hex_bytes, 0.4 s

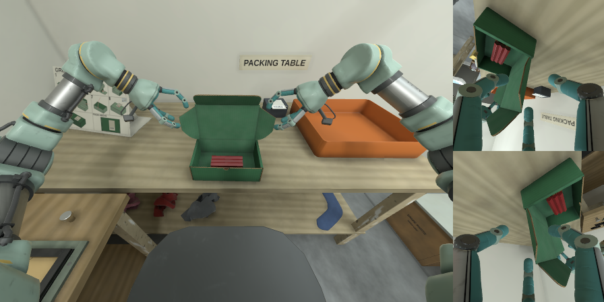R 177 265 464, -62 74 25, -75 -48 -46, 75, tips 0 -45 146, 39 22 147, -40 23 147. L -173 264 473, 64 74 21, -72 47 51, 74, tips 0 45 146, 39 -22 147, -39 -22 146. Base. Head 0 42. Camera 458, 0 67 74, 100 0 0

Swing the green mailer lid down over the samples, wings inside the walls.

61D6638FA75390862D7A680080080080080080080080080062399B9068AE91C9C479A800800800800800800800800800800800800800800
